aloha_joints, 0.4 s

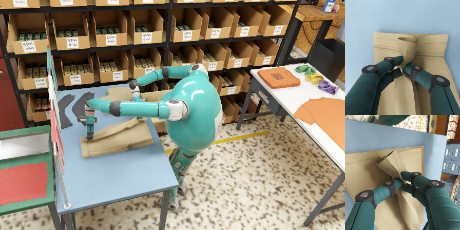R joints 67 33 -62 92 108 -72 -70, 334 63 875, -49 54 -68, -45 52 73, 0, tips 0 -9 143, 12 4 146, -12 5 145. L joints 90 45 -100 57 -94 92 -18, 539 380 854, -23 50 -83, 59 -61 -53, 0, tips 0 11 144, 12 -4 146, -12 -4 146. Torso joints 475. Base. Camera -352 1499 2279, 22 -73 -65, -92 -37 10
[1.578, 0.793, -1.748, 0.994, -1.634, 1.605, -0.321, 0.00, 0.000, 0.011, 0.144, 0.012, -0.004, 0.146, -0.012, -0.004, 0.146, 1.172, 0.571, -1.076, 1.612, 1.882, -1.261, -1.217, 0.00, 0.000, -0.009, 0.143, 0.012, 0.004, 0.146, -0.012, 0.005, 0.145, 0.475, 0.000, 0.000, 0.000]

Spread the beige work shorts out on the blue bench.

[1.607, 0.964, -1.727, 1.222, -1.644, 1.554, -0.252, 0.00, 0.000, -0.013, 0.131, 0.012, 0.015, 0.136, -0.012, 0.014, 0.136, 1.278, 0.559, -1.087, 1.735, 1.836, -1.252, -1.008, 0.00, 0.000, 0.011, 0.132, 0.012, -0.014, 0.136, -0.012, -0.010, 0.136, 0.475, 0.000, 0.000, 0.000]
